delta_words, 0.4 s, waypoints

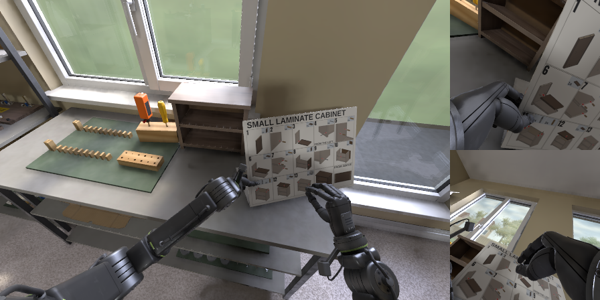R 220 411 293, -37 28 88, 4 -95 32, 2, tips 13 31 105, 18 46 106, 3 45 105, -11 46 102, -23 47 91. L 98 521 410, 84 48 23, 44 -39 -81, 0, tips 13 -31 104, 21 -42 105, 7 -42 105, -9 -35 47, -18 -35 43. Base. Head 12 42. Camera 1341, 0 67 74, 100 0 0

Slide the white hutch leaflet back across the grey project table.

R left 1 tipaway 0 open 1t500500500m500500500l500502500 L left 68 near 36 cw 3t501482493i497508496m497508495r501501500l500500500 B500499500 E499500
